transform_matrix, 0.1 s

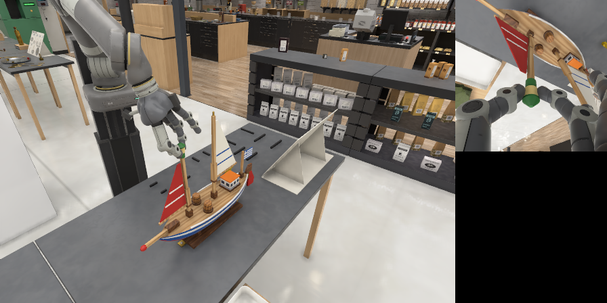R 742 43 387, 19 31 -93, -74 66 7, 15, tips 0 -20 175, 30 95 176, 0 18 177, -30 94 176. Base. Camera 1353 -191 776, -71 46 -53, 54 84 1
matrix: -0.640 -0.745 0.188 0.742 -0.682 0.664 0.307 0.043 -0.354 0.068 -0.933 0.387; gripper: 0.015; thumb: 0.000 -0.020 0.175; index: 0.030 0.095 0.176; middle: 0.000 0.018 0.177; ring: -0.030 0.094 0.176
base: 0.000 0.000 0.000

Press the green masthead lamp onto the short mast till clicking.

matrix: -0.640 -0.745 0.188 0.741 -0.682 0.664 0.307 0.042 -0.354 0.068 -0.933 0.386; gripper: 0.000; thumb: 0.000 0.000 0.166; middle: 0.000 -0.013 0.162
